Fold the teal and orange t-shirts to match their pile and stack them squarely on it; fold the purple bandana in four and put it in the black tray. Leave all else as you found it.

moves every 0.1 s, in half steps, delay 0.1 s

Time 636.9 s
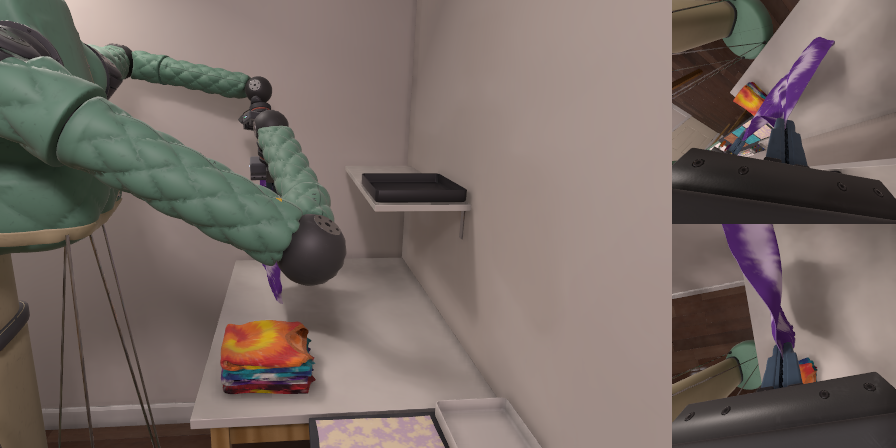C516 R456580568497595530599499514002e486567435 L443559635512590457582516556002e313486677

R491488487486498499500 L492526503501524490500
R489486487486498499500 L492526503501526490500
R491486487486498499500 L492526503501526490500
R491488489486498497500e512472527 L492526503501524490500
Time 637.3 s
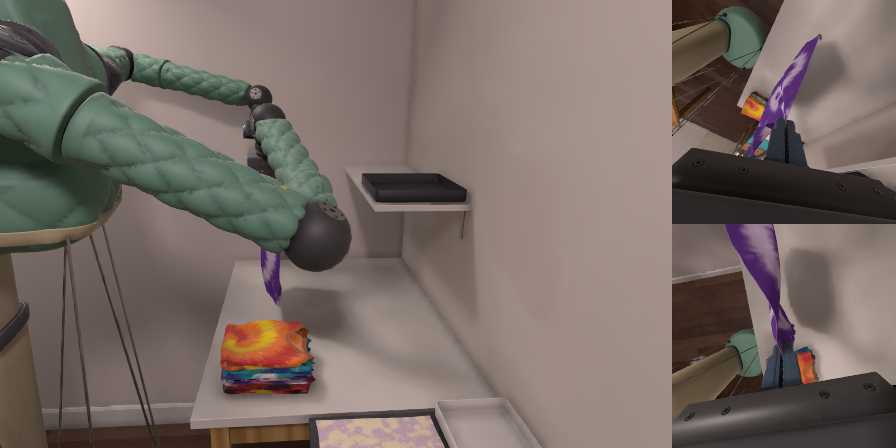C516 R454578566498598519599499516002e488562439 L441565636510589455592509539002e313487678

R491488489486498497500e518460525 L492526503501524490500
R491486489488500499500e518458523 L492526503501524490500
R491486489490500499500e517458519 L494522502501520492500
R491490491492498499500e515458517 L494516502502516494500
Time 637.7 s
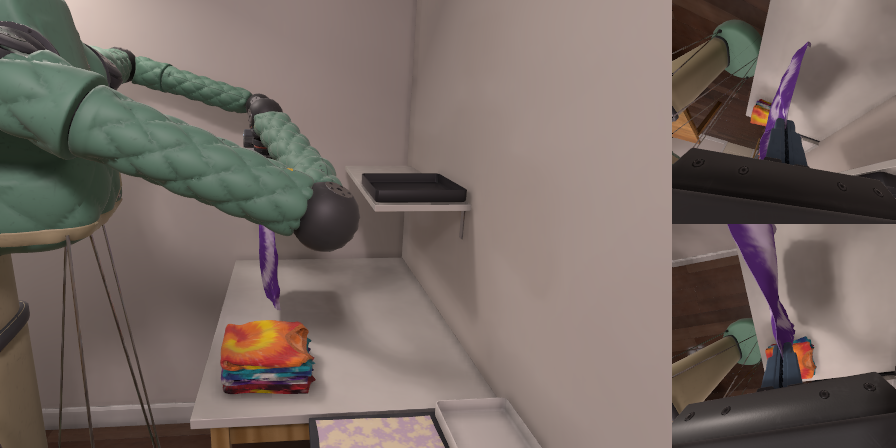C516 R453576564499599510599499516002e492553443 L440571637508588454597502523002e314488678

R495492492494498500500e513460513 L494510500500512494500
R495494492496500500500e511468509 L496506498500508496500
Re505486510
hold
